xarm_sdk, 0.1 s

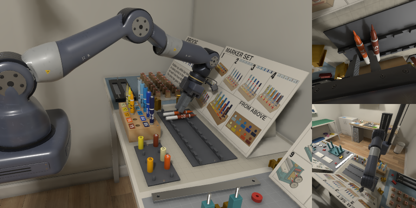R 598 146 42, -47 -1 -88, -1 -100 1, 26. Base. Camera 247 -653 441, 27 87 -41, 96 -29 2
arm.set_servo_cartesian([598.1, 146.3, 41.9, 179.2, 27.9, -0.8])
arm.set_gripper_position(199)
base.move(0.0, 0.0, 0.0)

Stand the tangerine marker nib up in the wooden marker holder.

arm.set_servo_cartesian([596.4, 146.8, 30.7, 179.6, 30.1, -0.6])
arm.set_gripper_position(203)
base.move(0.0, -0.1, 0.0)
